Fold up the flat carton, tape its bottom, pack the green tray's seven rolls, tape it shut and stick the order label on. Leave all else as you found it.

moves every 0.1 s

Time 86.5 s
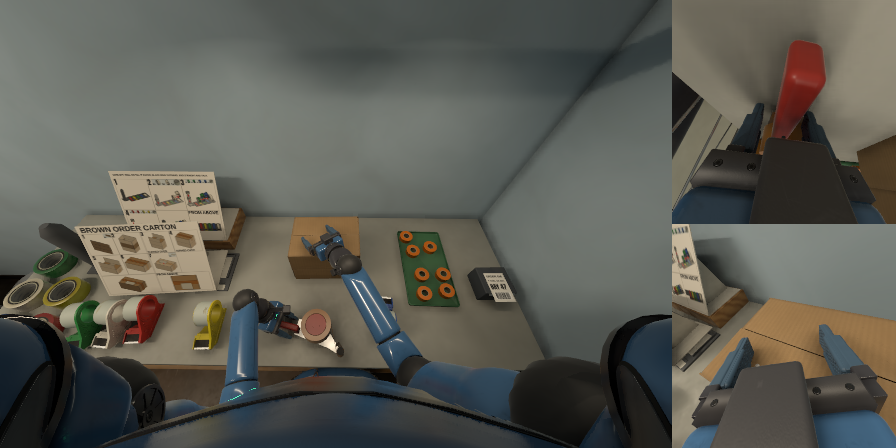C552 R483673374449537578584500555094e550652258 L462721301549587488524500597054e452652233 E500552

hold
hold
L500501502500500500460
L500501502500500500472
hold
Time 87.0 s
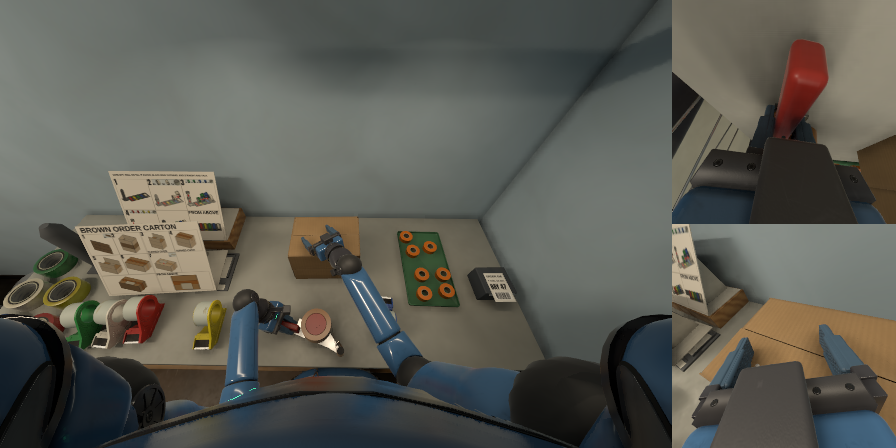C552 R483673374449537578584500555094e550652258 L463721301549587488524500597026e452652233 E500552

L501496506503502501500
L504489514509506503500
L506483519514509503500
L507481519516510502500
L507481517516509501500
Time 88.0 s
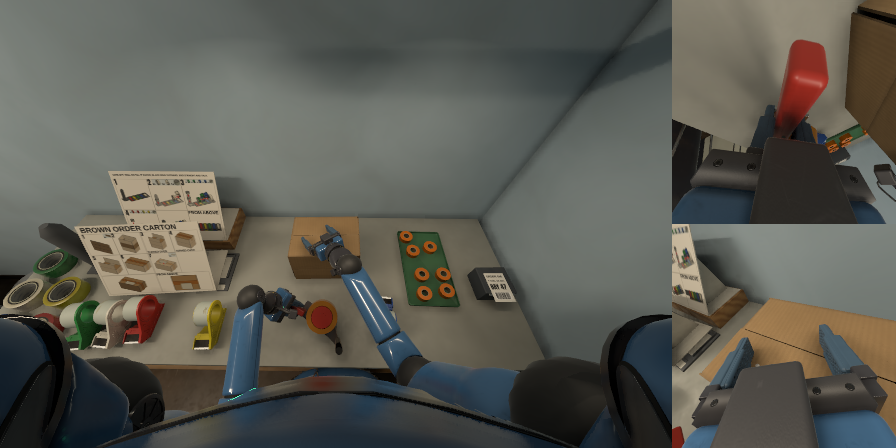C552 R483673374449537578584500555094e550652258 L469705315543588517553460575026e451651225 E500552

L506485509515509498500
L506485508515509497500
L506487507515510496500
L505488506515510496500
L505488505515510496500
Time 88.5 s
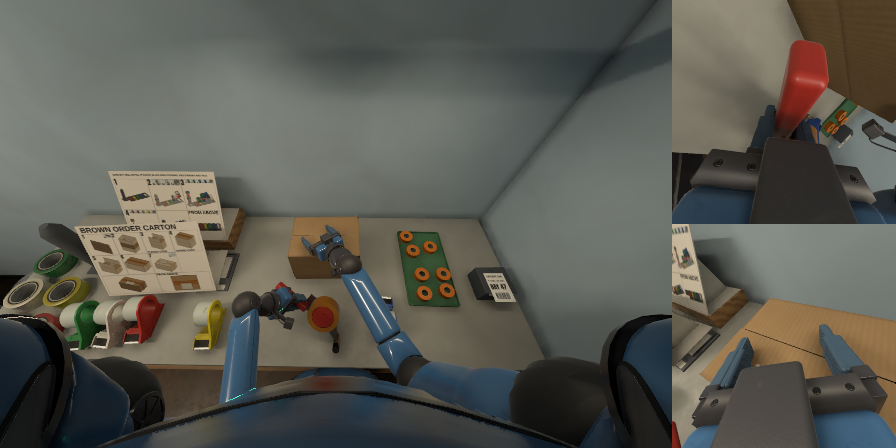C552 R483673374449537578584500555094e550652258 L473698318551579533563439548026e452650220 E500552

L504489504514509495500
L503490504514509494500
L501490503514510494500
L498488505513509494500
L494485508511508495500
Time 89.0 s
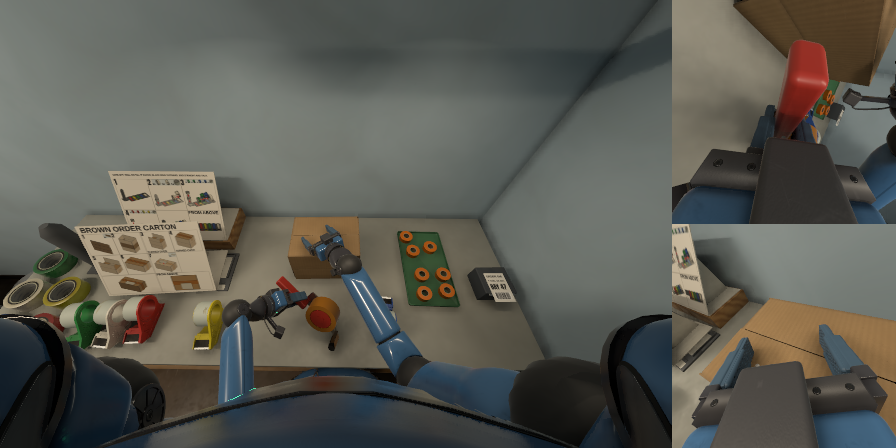C552 R483673374449537578584500555094e550652258 L473692320565563543563424517026e456649218 E500552

L489477515509507499500
L485468522507506502500
L484461526507505505500
L486457528508505508500
L489455528509505510500
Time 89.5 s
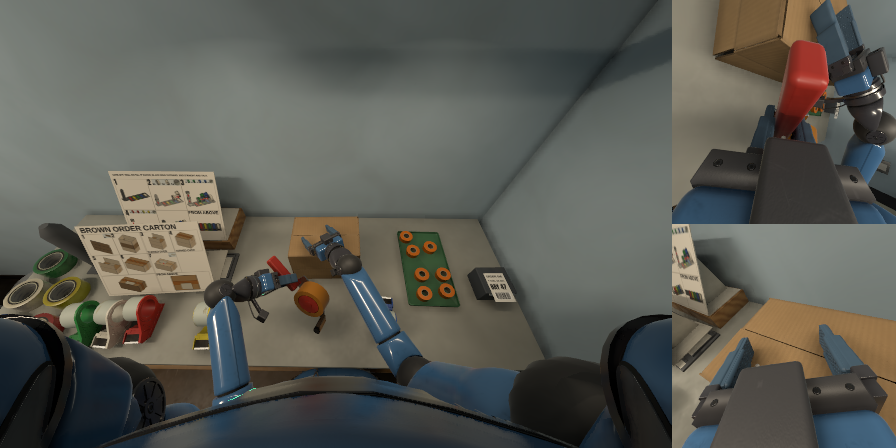C552 R483673374449537578584500555094e550652258 L466674331565561545570428497026e454652231 E500552

L492454527509505511500
L495453527510504511500
L496452526510503511500
L497463520508502508500
L498482510
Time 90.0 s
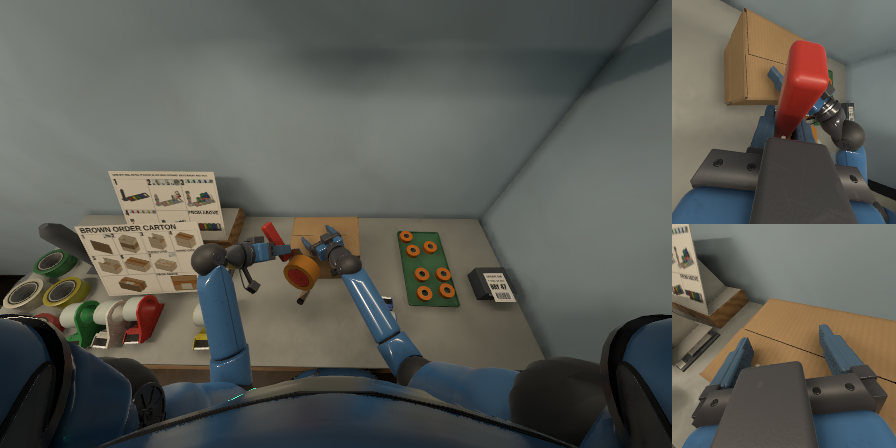C552 R483673374449537578584500555094e550652258 L463650344555566552583447480026e448653248 E500552

R500512498
L500500501500500499500
L500500501
L499488506502500502500
L497468515506500506500
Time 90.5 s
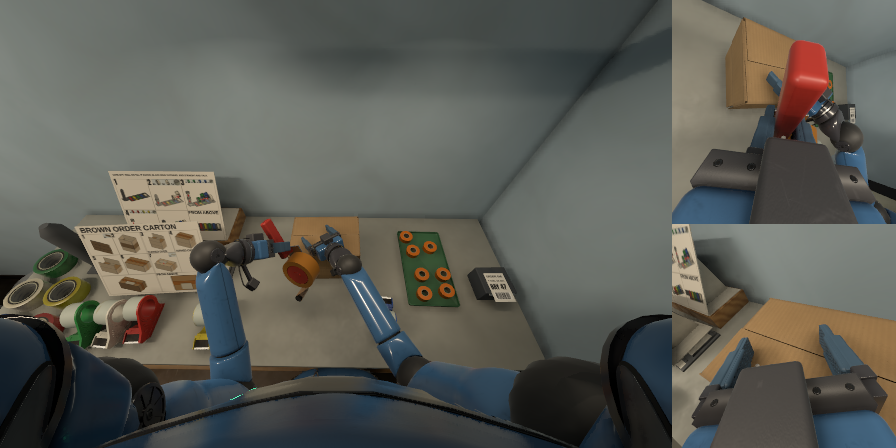C552 R483673374449536578584500555094e550652258 L463647345553565554584450478026e448653250 E500552

L496455523509499509500
L497451526510498510500
L501451527511496509500
L506453529511494508500
L513459531511493506500
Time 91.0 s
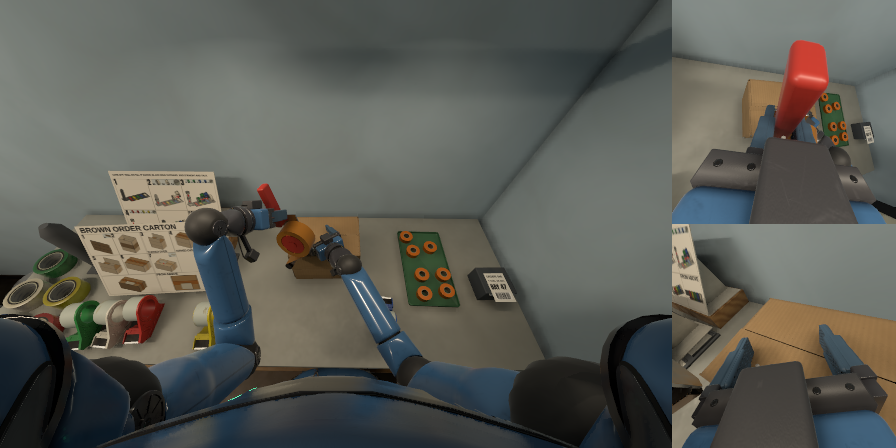C552 R483673374449536578584500555094e550652258 L463621358537562569593471476026e446649271 E500552

L521465534511493504500
L530472534510493502500
L537479532509493501500
L542487529507493501500
L545494525505494501500
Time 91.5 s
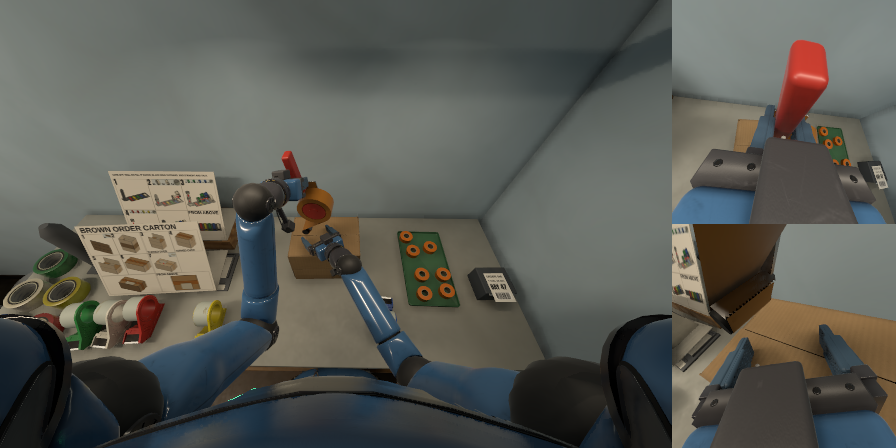C552 R483673374449536578584500555094e550652258 L480607375523550584597481485026e457644283 E500552

L548499520504495501500
L550503515502495501500
L551507512500495501500
L551510509500495501500
L550514506499495502500
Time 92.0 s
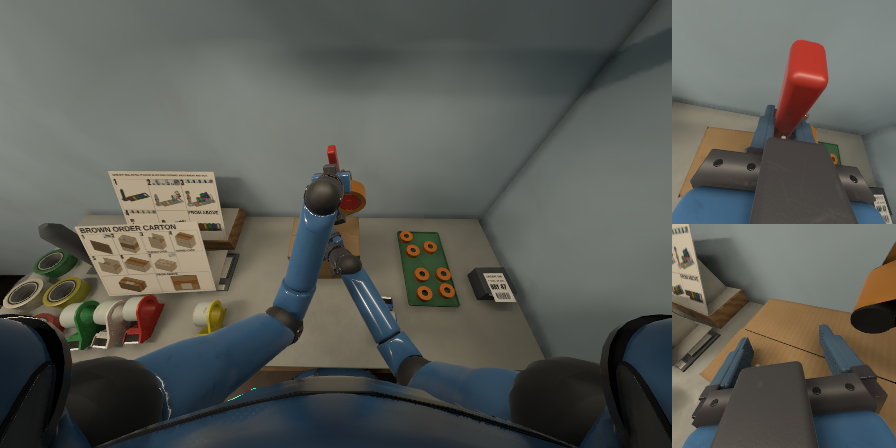C552 R483673374449536578584500555094e550652258 L507609383512547588599485495026e472640285 E500552

L550516504498496504500
L549518502498497506500
L548520500498497507500
L547523499498498508500
L545526498499499510500
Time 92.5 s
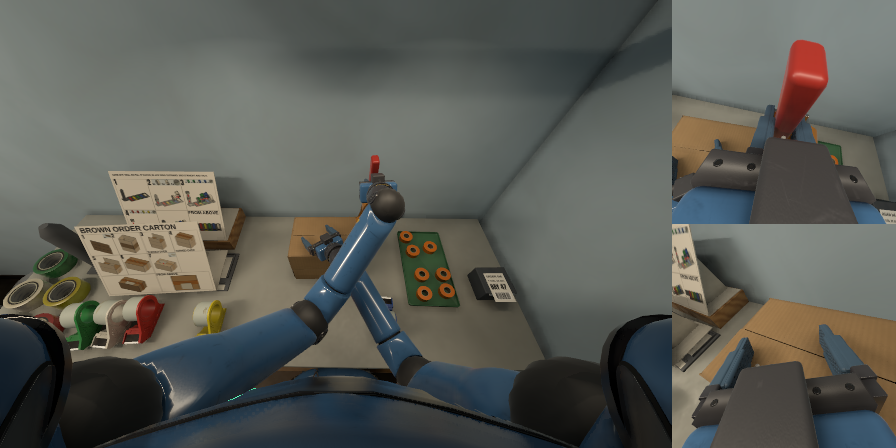C552 R483673374449536578584500555094e549652258 L533618383499550587600497502026e488633285 E500552

L540531497499500511500
L532537496499500511500
L521542496499501509500
L509546496499501506500
L500538497499501504500
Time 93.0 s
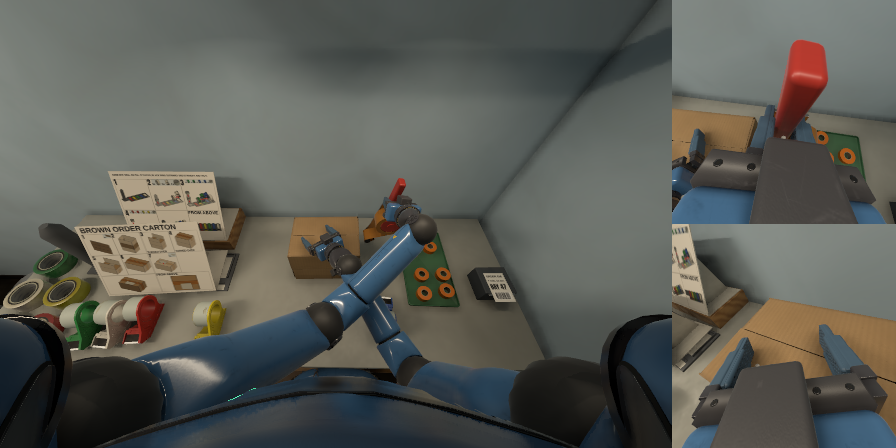C552 R483673374449536578584500555094e549652258 L549638381490549587599515502026e494631282 E500552

L497519499
L498505501
hold
hold
L494500501500500502500
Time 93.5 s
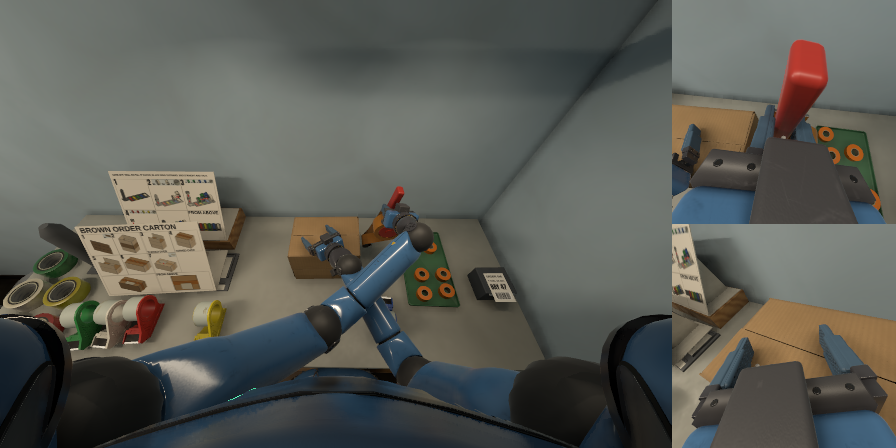C552 R483673374449536578584500555094e549652258 L548643381490550586598517501026e494632281 E500552

L489500501501500503500
L487501501501500502500
L487501501500500502500
L490495501
L494488501500499504500
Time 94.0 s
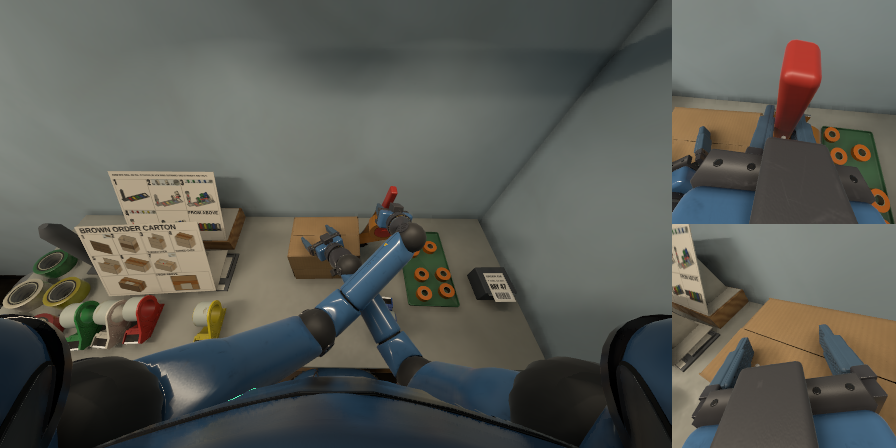C552 R483673374449536578584500555094e549652258 L543642380490549587598519501027e490635280 E500552

L497484502
L497483502
L497482502500500504500
L497484501
L497490501
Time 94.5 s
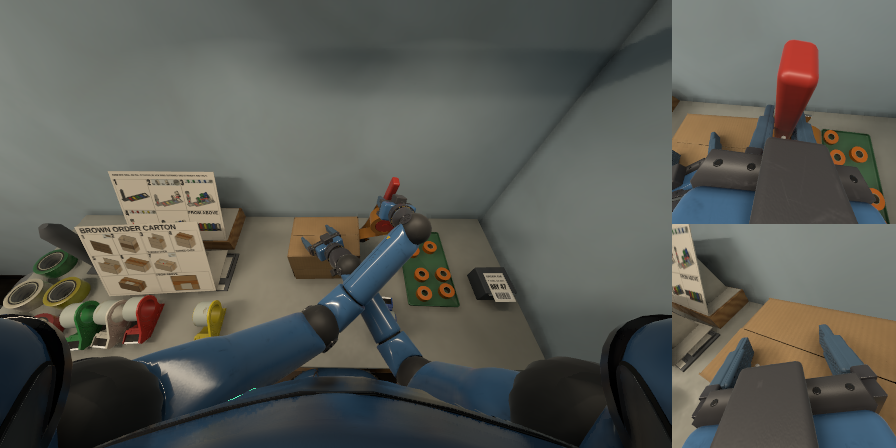C552 R483673374449536578584500555094e549652258 L543634380489549587598520501028e492633281 E500552

hold
hold
L503498502
L507495502500499502500
L504491501500500500500
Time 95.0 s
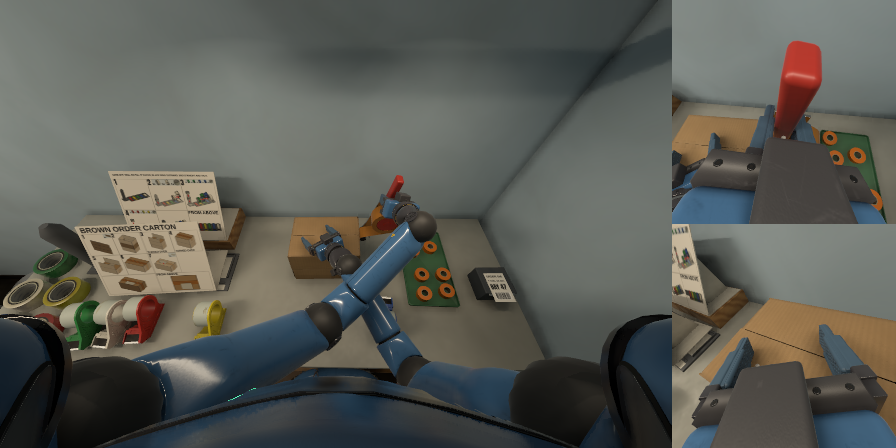C552 R483673374449536578584500555094e549652258 L545631380488549586598521502027e494631282 E500552

L496489501500500498500
L487489501500500496500
L480491501500500496500
L475495501500500496500
L470499501500499496500
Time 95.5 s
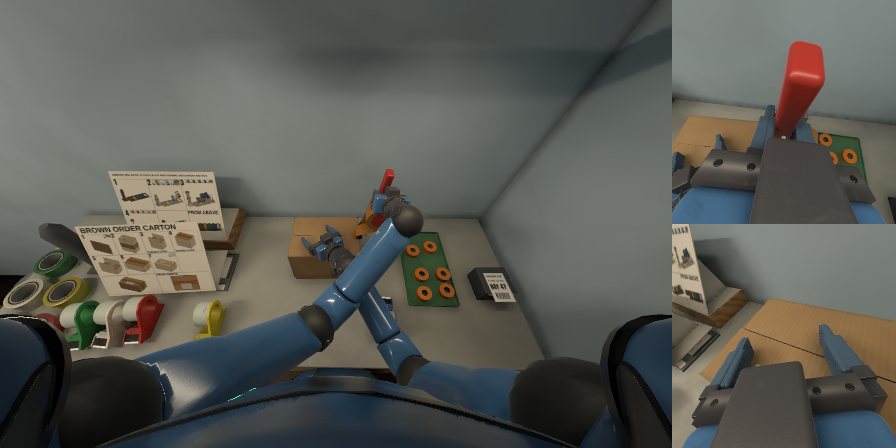C552 R483673374449536578584500555094e549652258 L537626380493549587599512501026e490634282 E500552

L467503501500499495500
L467502502500499492500
L466502502500500491500
L468502502500500492500
L479504503
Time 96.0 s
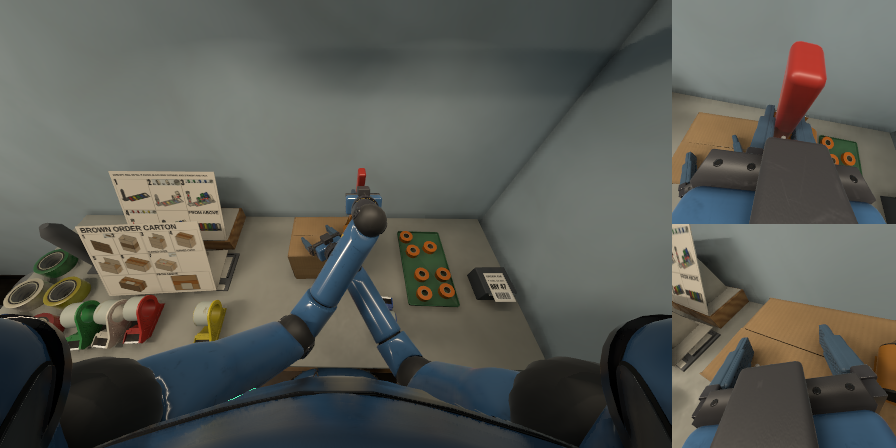C552 R483673374449536578584500555094e550652258 L520625380499549587600500501026e479641279 E500552

L492504503499499498500
hold
hold
R500503496497498498500
R500496490497496498500
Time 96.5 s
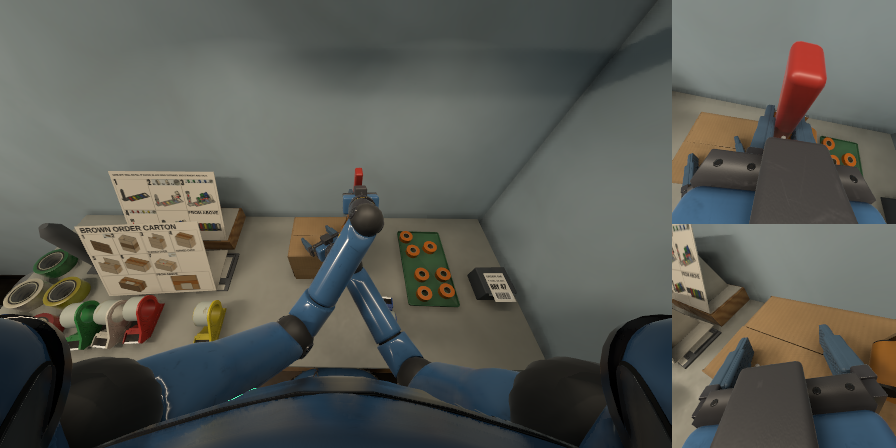C552 R483672373448538576583500556094e550652257 L519625380498549587600499502026e478641279 E500552

R500492478499496499500 L500503502
R501491465 L498503501
R506493459499499499500 L484502499500501496500
R513494462499498499466 L469502498500501493500
R523493473500496497500 L458502499500500491500
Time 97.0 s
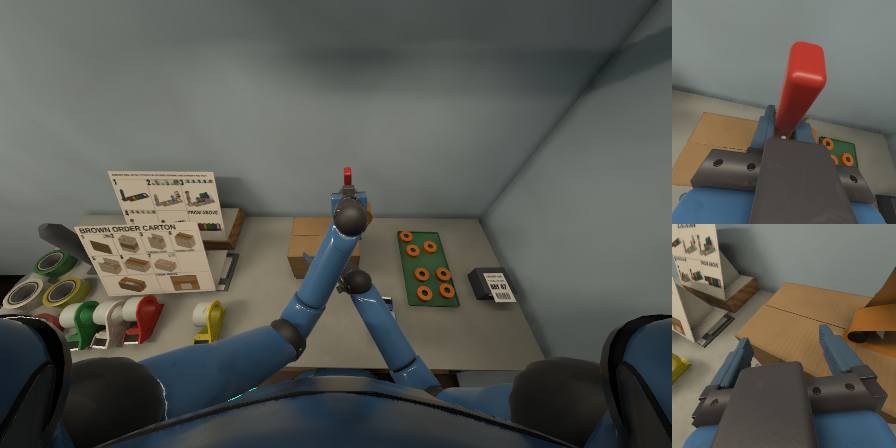C552 R487668354445540573580499560094e557653243 L510624380503549587600492501026e473643277 E500552

R531491485500493495500 L453503500500499489500
R536489496499489494500 L450503501500499488500
R540489503498485494500 L449504501500500488500
R541492507497483496500 L449505501500500489500
R541497509496482497500 L449506500500499489500
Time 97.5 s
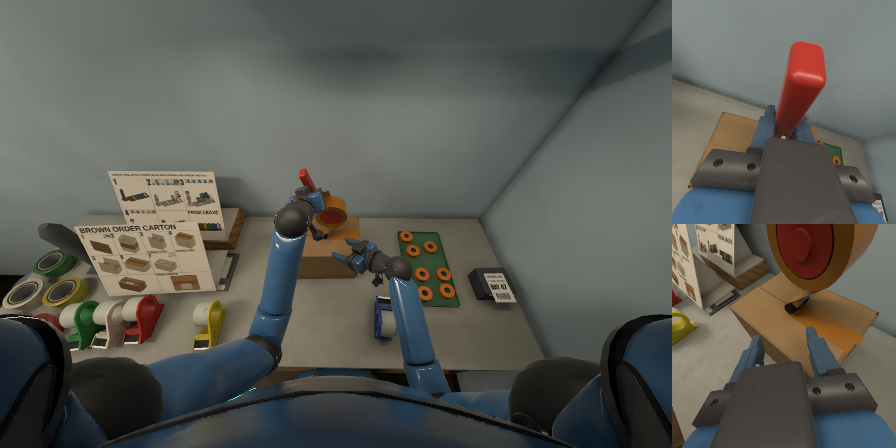C552 R509663353433548557562495578060e557653241 L483624379514547587595469501026e458648271 E500552

R543503512495482497500 L448507499500499488500
R544509515495483497500 L448509500499500488500
R543515519495484498500 L449510500499500488500
R540521523495484498500 L450511500500499487500
R534526527496483497500 L450513500500499486500
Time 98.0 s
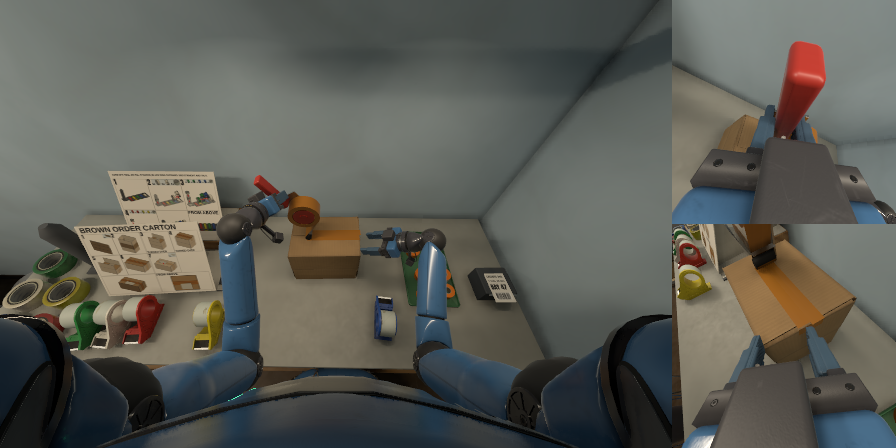C552 R531671362421555528534500594060e561650265 L456628379526541587584445501026e448651264 E500552

R526530528498483497500 L450514500500499486500
R514532526499484496500 L452514500500499488500
R504532523499485496500 L455514499500499489500
R493531517500486496500 L456514499500500489500
R485529512501488496500 L456514500500500489500
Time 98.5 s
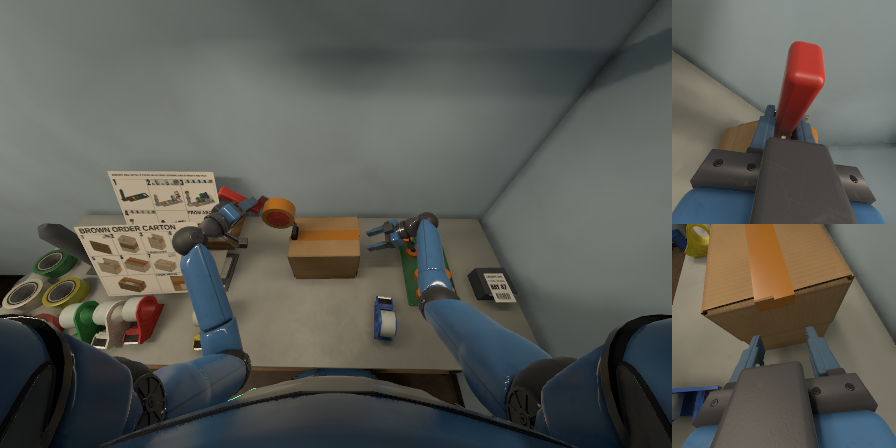C552 R534688375420559504505500600060e567637294 L431635378537532587566425500026e441651261 E500552

R481522506500492496500 L460514500500499491500
R481512502500496498500 L468514499500499494500
R487506499500498499500 L479513499500499495500
L489513499500500494500
R500500498 L500511498501500495500
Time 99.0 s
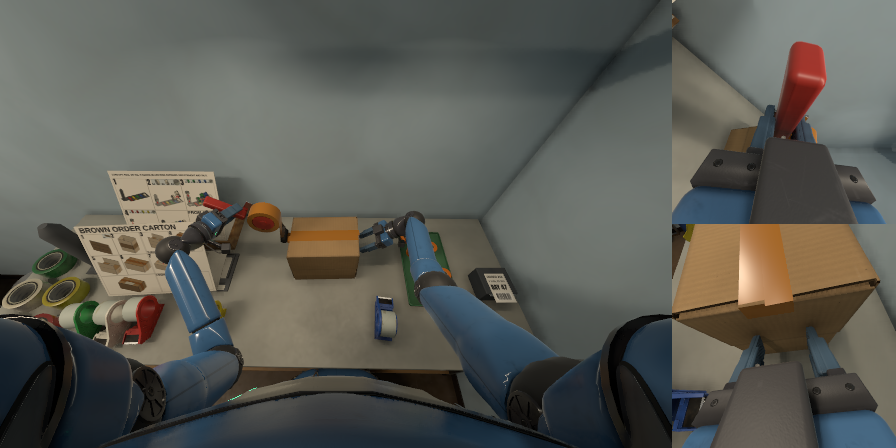C552 R528693376421561498498500600060e565632301 L418643378540529587557418501026e437650263 E500552

L508508498
L510507499500500498500
L509508500500500497500
L507511500500500497500
L506515500
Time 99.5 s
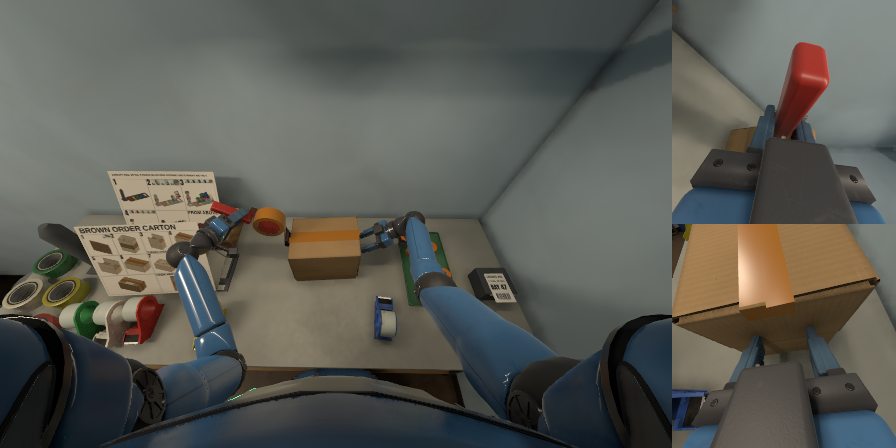C552 R528693376421562499499500600060e564632301 L422649378539528587557418501027e439651260 E500552

L505517499500500498500
L504517499
L509507499500500503500
L516492500500500510500
L520483500500500515500
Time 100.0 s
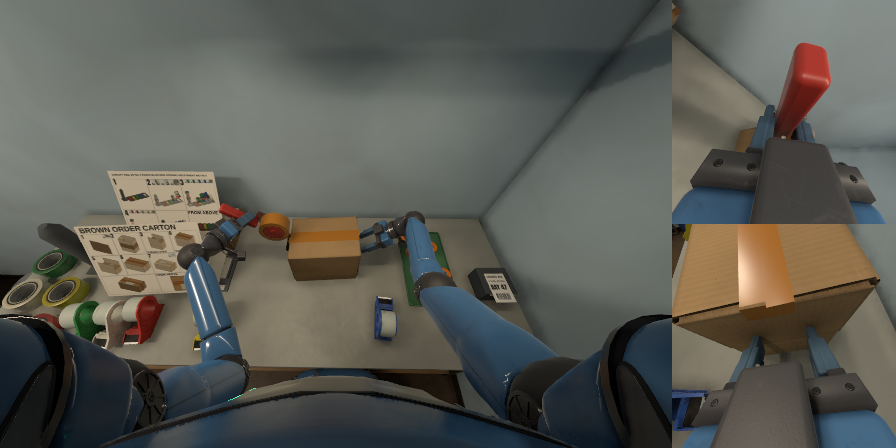C552 R528693376421562499499500600060e564632301 L427652378535534587568426501027e442651258 E500552

L521481499500500516500
L511484499500500512500
L498488499500501507500
L482491499
L470494499501500499500
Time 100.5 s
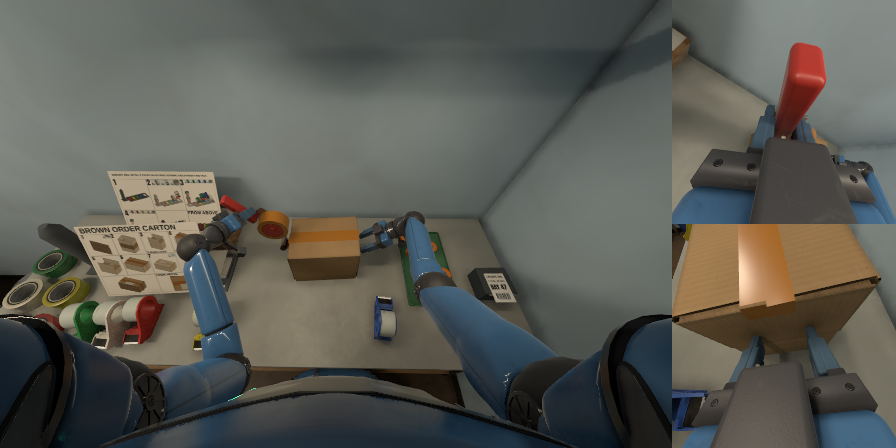C552 R527693376421561499498500600060e564632301 L426646378530540587579439501026e442651259 E500552

L475496499
L489498499
hold
hold
hold
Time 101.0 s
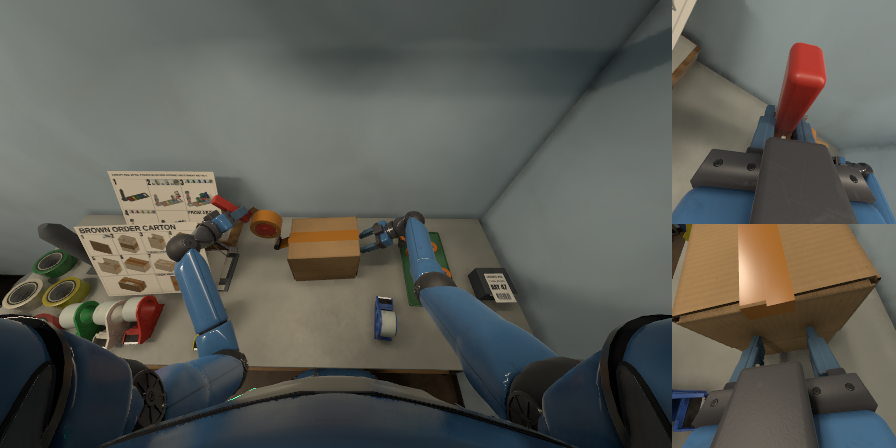C552 R527693376421561499498500600060e564632301 L421646378529539587579439501026e440651261 E500552

hold
hold
R500499498 L500498498
hold
hold
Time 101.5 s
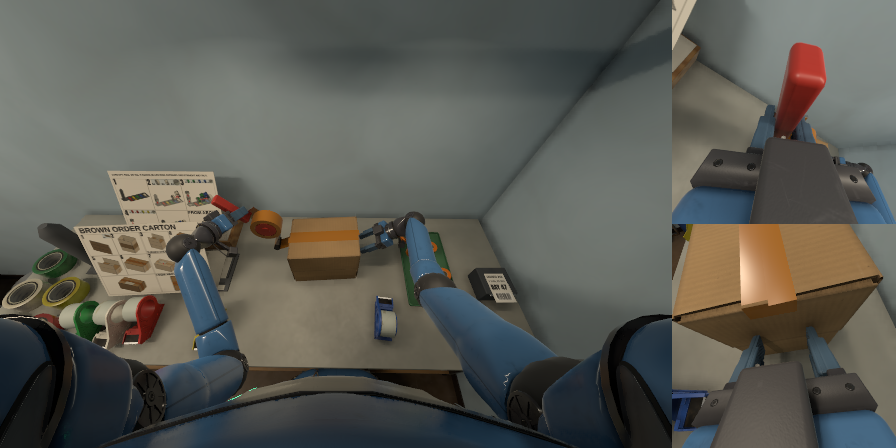C552 R528693375421562498498500600060e564632300 L422646378529539587579439501026e440651260 E500552

hold
hold
R501493499 L496502497500500492500
R501488498 L491506494500500485500
R500487498 L488508493500500482500
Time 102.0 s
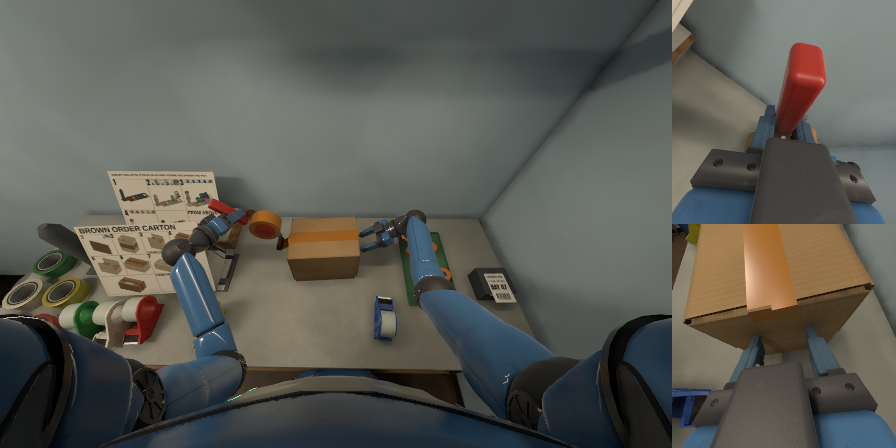C552 R528690375421562499498500600060e564633299 L419648376535535587570428501026e439651260 E500552

R498488497501500500500 L488508493500499482500
R496491498 L489508494500499483500
R496495499 L490510495500500483500
L490513497501500483500
R499499500 L491516498500499483500
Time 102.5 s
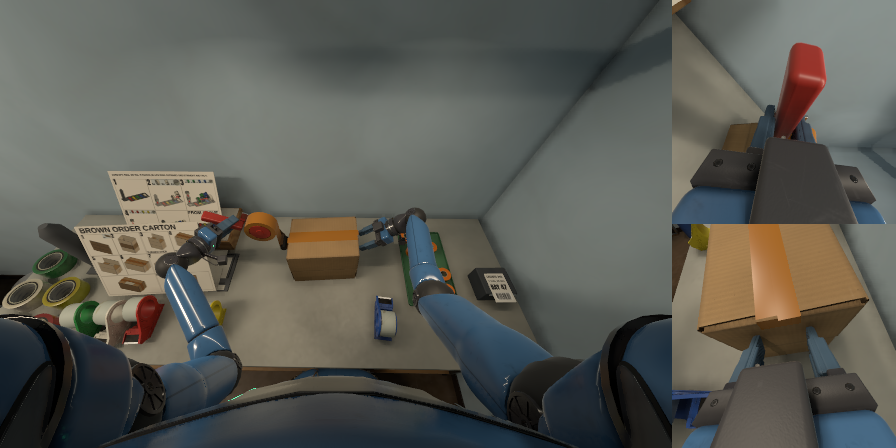C552 R526687375421562499499499600060e563635297 L413654374543522587543410501026e436650260 E500552

L492517499500499483500
R500499499 L493517499500500484500
L495516499500500486500
L498513499500500488500
L501511499500500489500
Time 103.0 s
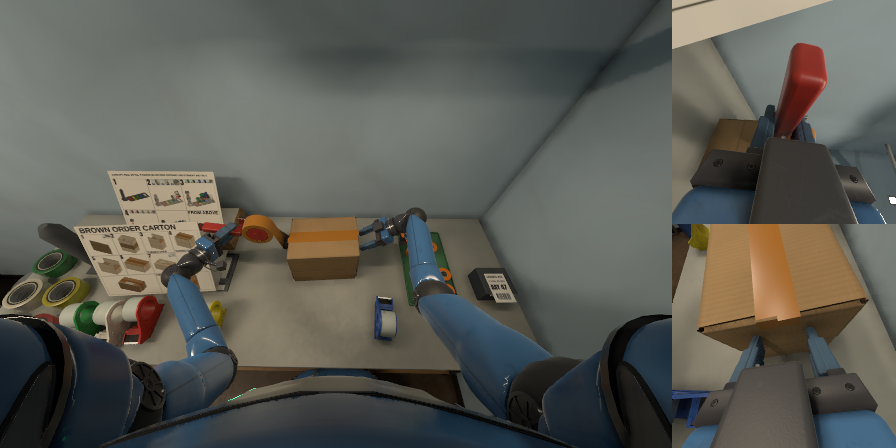C552 R527687374421562499499499600060e564635297 L410663374547511588521402501027e434650261 E500552

L504511499500500491500
L505511499501500494500
L504511500
L504510500500501497500
L504510500
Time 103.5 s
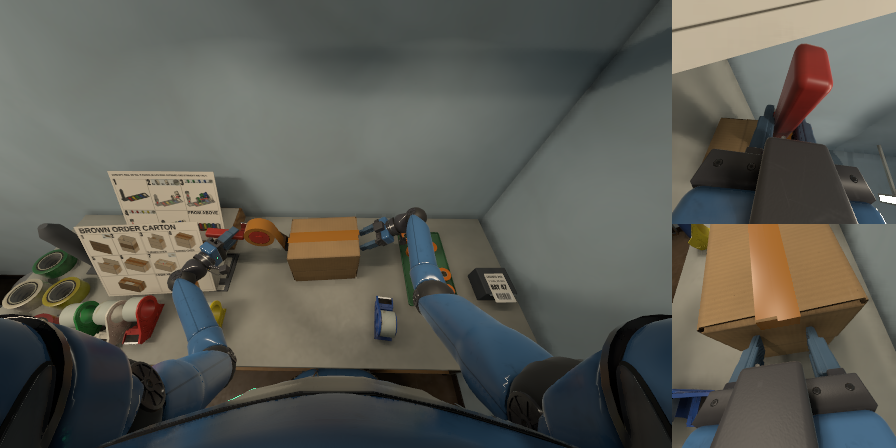C552 R527687374421562499499499600060e564635297 L410670374547508588516401501028e433649262 E500552

L504511499
L504511499
L504511499
L504510500
L504506500
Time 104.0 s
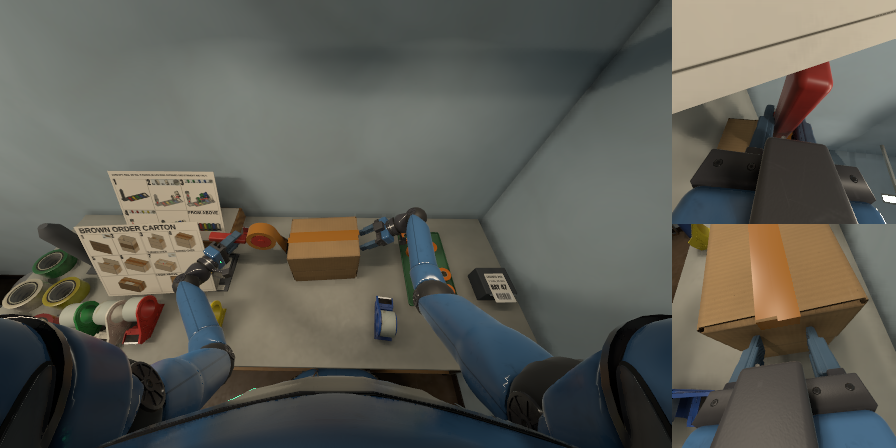C552 R527687374421562499499499600060e564635297 L410676374547508588516401501028e432649264 E500552

hold
hold
hold
L509487499500500505500
L515476499500500513500
L518471499500501516500
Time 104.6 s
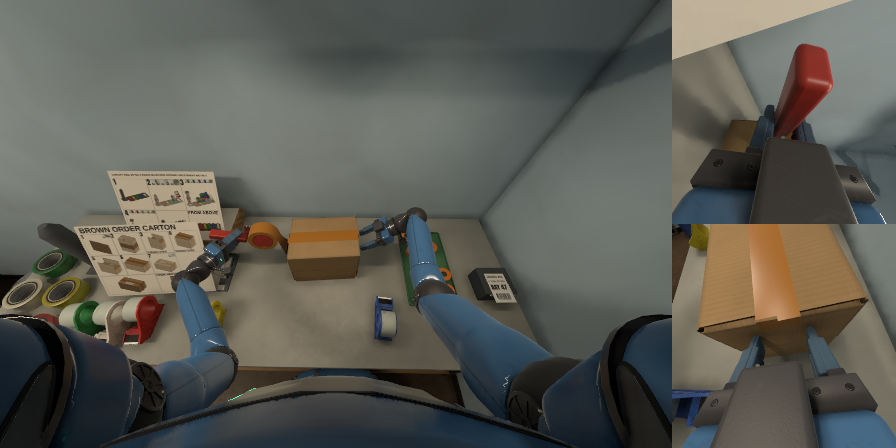C552 R527687374421562499498499600060e564635297 L412672374546514588527404501028e435650261 E500552

L518472499500501516500
L519473500500501516500
L520474500500501516500
L521475500500500515500
L522476499501500515500
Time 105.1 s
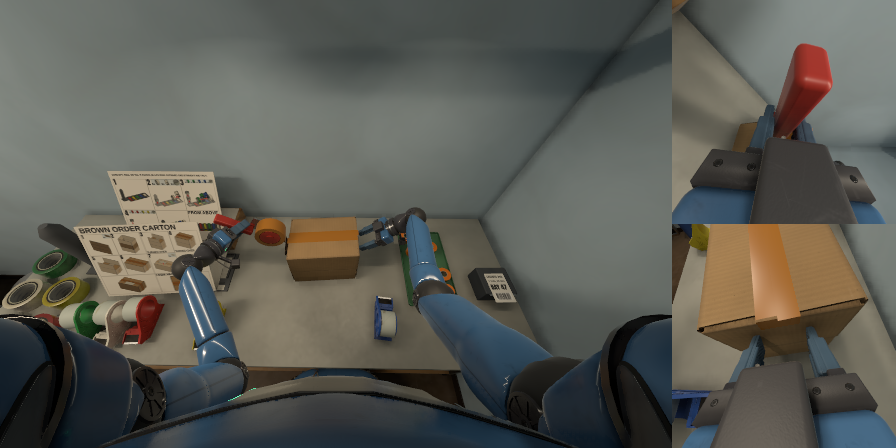C552 R527687374421562499498499600060e563635297 L422658374538530587559419502028e441652256 E500552

L523478499501501514500
L522481500500500513500
L522486500500500512500
L523490499500501510500
L522495499500501508500
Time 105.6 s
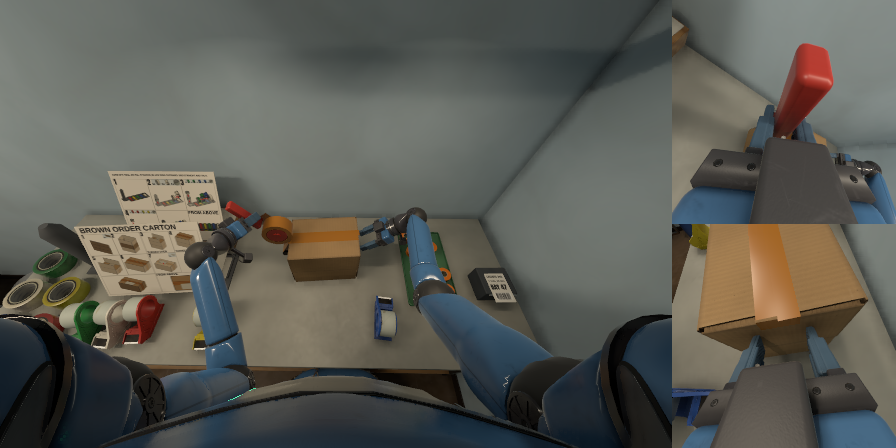C552 R527687375422562499498499600060e564635297 L433649374528540587580440502028e445652254 E500552

L521499500499500506500
L516504500499500502500
L511508500499501499500
L508510501
hold
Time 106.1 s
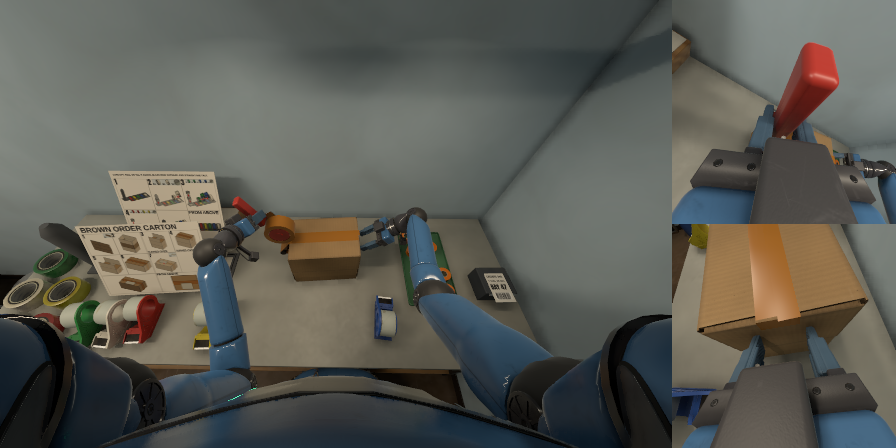C552 R528687375422562499498499600060e564635298 L437646375524541588585447502029e446652253 E500552

L505510501
L497510501498501496500
L487510501498501495500
L479507501499501495500
L476502500500500496500
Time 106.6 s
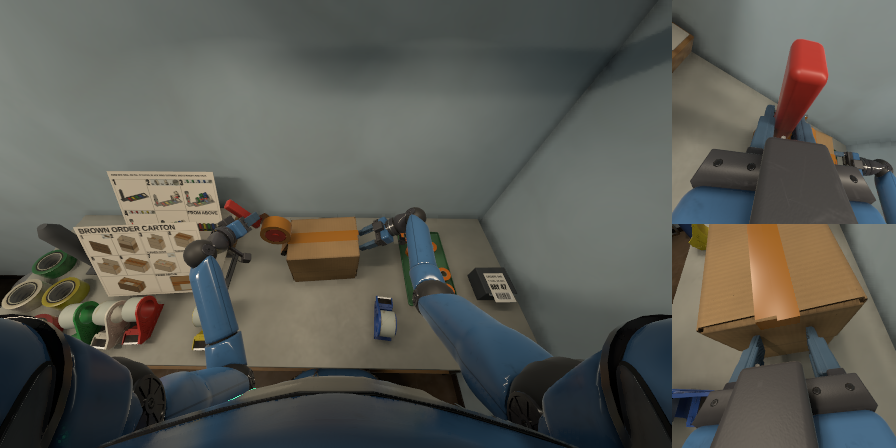C552 R526687374421562499498499600060e563635297 L430649374527542587582443502026e444652254 E500552

L484499499
L494499498
hold
hold
L494497500
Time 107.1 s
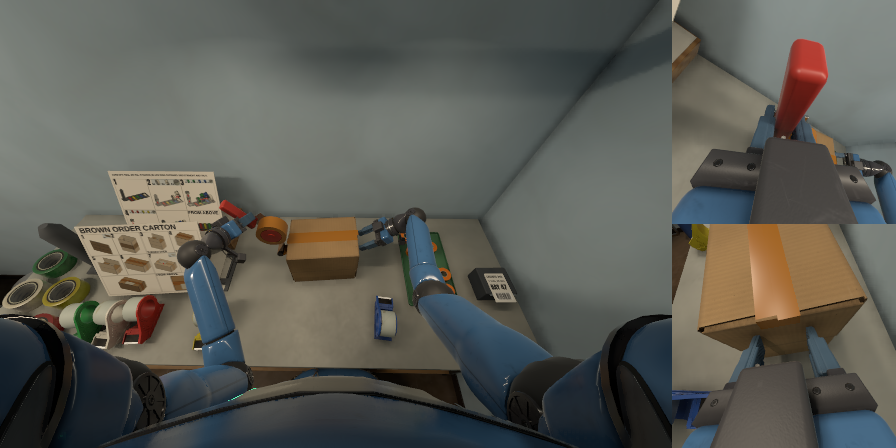C552 R526687375421562499498499600060e563635297 L427649374527542587582443502026e443652255 E500552

L486496500501500498500
L482495499501501498500
L482495499
L489497499
hold
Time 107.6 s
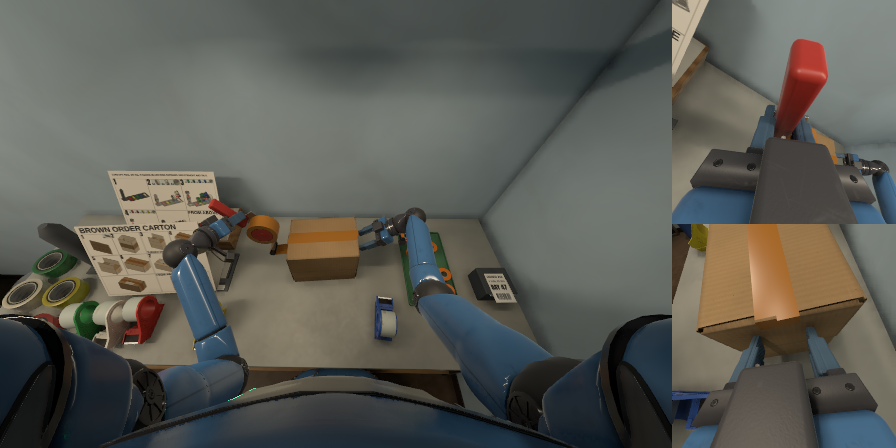C552 R527687374421562499499499600060e564635297 L420648374528541587582442501026e441651258 E500552

hold
hold
L501498499
L500499499500500498500
L501504499500500492500
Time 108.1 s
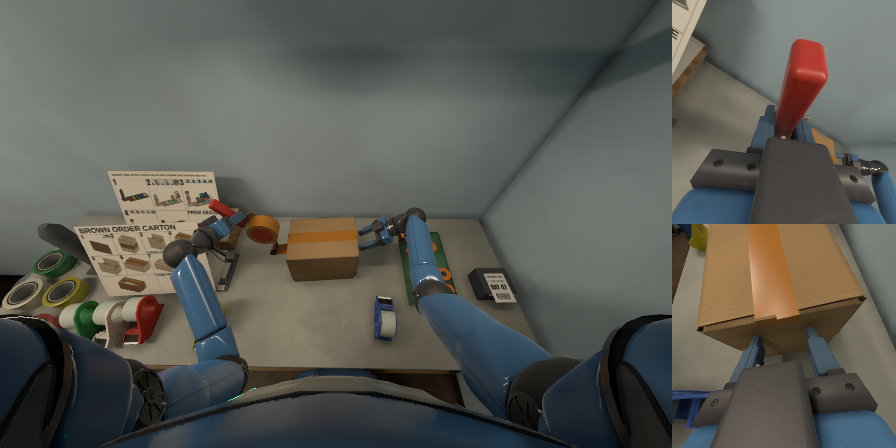C552 R526687374421562499499499600060e563635297 L420648374529540587580441501026e441651258 E500552

L503508499501499485500
L505509499501499483500
L507507499500500485500
L510504499500500491500
L513500499
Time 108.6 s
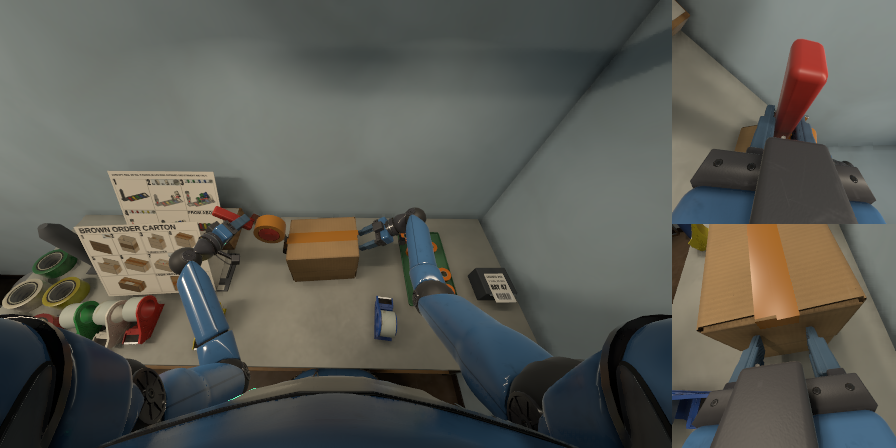C552 R526687374421562499499499600060e563635297 L423652374536532588565424501026e442652256 E500552

L516494500500500502500
L517490500500501506500
L517489499500501508500
L517489499500500509500
L516490499500500508500
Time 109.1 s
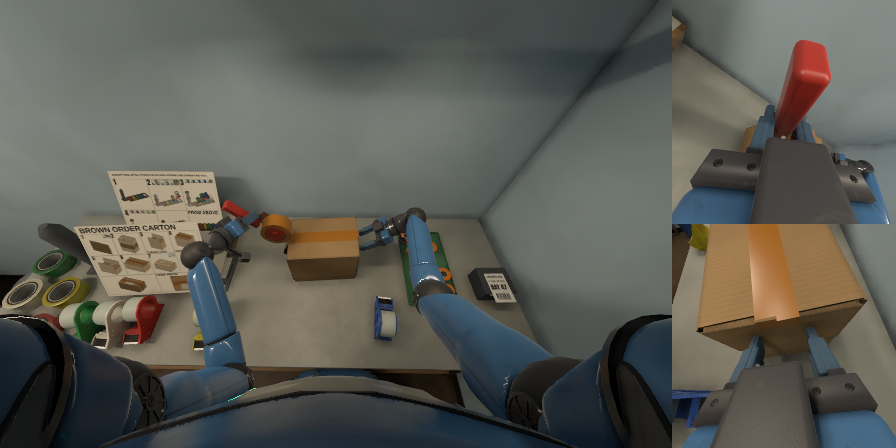C552 R527687374421562499498499600060e563635297 L432648374529539587578437502027e444652254 E500552

L514491500500500507500
L510495500
L505498500500501499500
hold
hold
